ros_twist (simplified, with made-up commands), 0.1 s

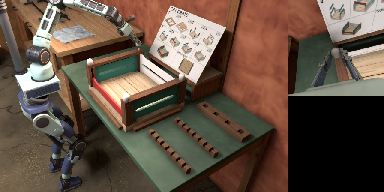R 647 -156 269, 63 0 -78, 0 -100 -1, 33. Base. Camera -226 -1555 1001, 45 68 -58, 83 -55 0

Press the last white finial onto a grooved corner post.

twist: {linear: {x: 0.002, y: -0.001, z: -0.027}, angular: {x: 0.00, y: 0.00, z: 0.00}}
gripper: {position: 0.000}
cmd_vel: {linear: {x: 0.000, y: 0.000}, angular: {z: 0.00}}
